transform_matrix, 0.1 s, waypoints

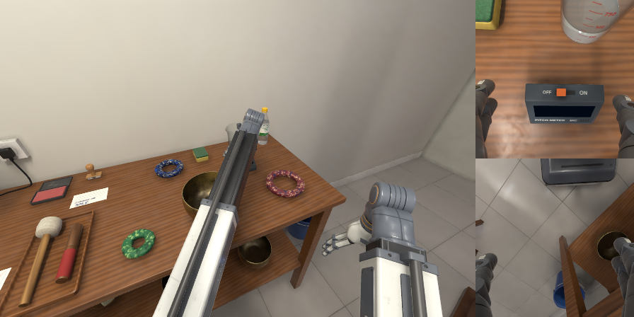R 442 -170 36, 0 0 -100, 0 100 0, 126, tips 0 -75 146, 12 74 147, -12 74 147. L 756 299 94, 34 33 -88, 70 -71 0, 126, tips 0 75 145, 12 -74 147, -12 -74 147. Camera 43 32 594, 76 30 -57, 37 -93 0
right matrix: -1.000 0.000 -0.001 0.442 0.000 1.000 -0.001 -0.170 0.001 -0.001 -1.000 0.036; gripper: 0.126; thumb: 0.000 -0.075 0.146; index: 0.012 0.074 0.147; middle: -0.012 0.074 0.147
left matrix: 0.628 0.702 0.336 0.756 0.620 -0.712 0.329 0.299 0.470 0.002 -0.882 0.094; gripper: 0.126; thumb: 0.000 0.075 0.145; index: 0.012 -0.074 0.147; middle: -0.012 -0.074 0.147

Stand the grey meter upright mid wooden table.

right matrix: -1.000 0.000 0.000 0.441 0.000 1.000 -0.001 -0.170 0.000 -0.001 -1.000 0.036
left matrix: 0.628 0.702 0.337 0.766 0.620 -0.713 0.328 0.284 0.470 0.003 -0.882 0.094
